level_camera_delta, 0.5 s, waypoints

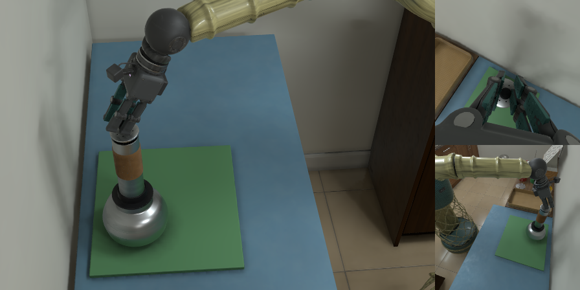R -201 947 1000, -47 87 -14, -29 0 96, 21. Camera 1317, 0 71 70, 100 0 0

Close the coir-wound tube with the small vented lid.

R500512499500500500492
